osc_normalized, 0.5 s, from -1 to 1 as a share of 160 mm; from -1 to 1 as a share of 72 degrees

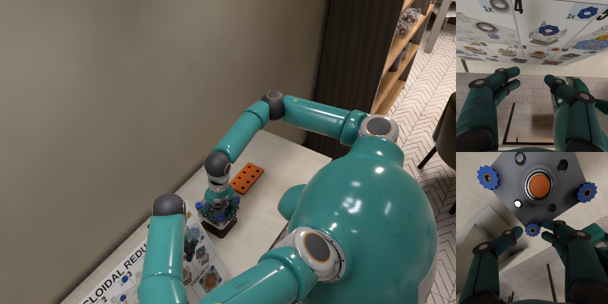R 366 85 127, 0 0 -100, -57 -82 0, 30, tips 0 -24 146, 12 23 147, -12 23 147. L 313 322 218, -1 -1 -100, -1 -100 1, 39, tips 0 29 145, 12 -27 147, -12 -27 147. Base. Camera -83 642 1082, 43 -59 -69, -82 -58 -2

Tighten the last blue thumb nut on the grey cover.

[0.001, -0.001, -0.001, 0.000, 0.002, 0.334, 0.52, 0.000, 0.000, 0.000, 0.000, 0.000, 0.000, 0.000, 0.000, 0.000, 0.000, 0.000, 0.000, 0.000, 0.000, 0.000, 0.38, 0.000, 0.000, 0.000, 0.000, 0.000, 0.000, 0.000, 0.000, 0.000, 0.000, 0.000, 0.000]
